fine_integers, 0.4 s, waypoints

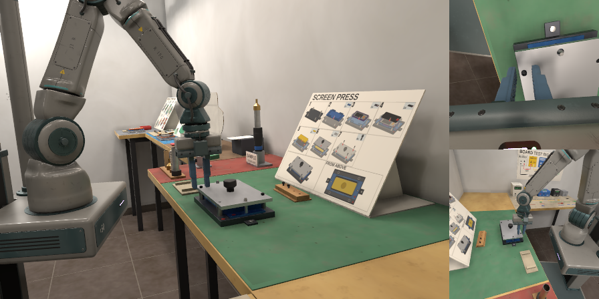R 404 23 58, 1 0 -100, 97 23 1, 22. Base. Camera 431 -882 283, 4 99 -16, 100 -5 -6
40372,2274,5754,19489,24540,91,2179,0,0,0

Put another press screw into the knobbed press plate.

41932,2606,8249,18627,25205,102,2179,7,0,2
